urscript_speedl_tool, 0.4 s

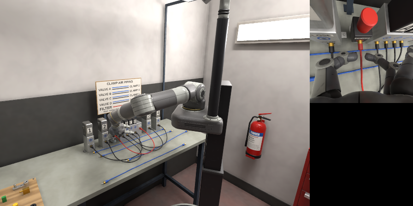R -282 643 1282, -9 82 56, 82 -26 52, 18, tips 0 -22 158, 30 125 157, 0 19 160, -30 124 157. Base. Camera 720, 1 27 96, 100 -2 0

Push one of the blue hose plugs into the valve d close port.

speedl(in_tool([0.001, 0.001, -0.022, 0.00, 0.00, 0.00]), a=5)
rq_move(227)
set_thumb([0.000, 0.003, 0.000])
set_index([0.000, 0.000, 0.000])
set_middle([0.000, 0.000, 0.000])
set_ring([0.000, 0.002, -0.003])
set_base([0.000, 0.000, 0.000])
